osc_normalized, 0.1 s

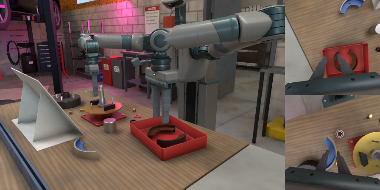R 499 -223 85, 0 0 -100, 36 93 0, 30. L 549 399 139, 0 0 -100, -16 -99 0, 47. Camera 1043 963 437, -57 -77 -28, -80 60 -2

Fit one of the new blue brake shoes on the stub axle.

[0.042, 0.067, 0.133, 0.004, 0.002, -0.155, 1.00, 0.002, 0.003, -0.002, 0.000, 0.000, 0.000, 0.26]
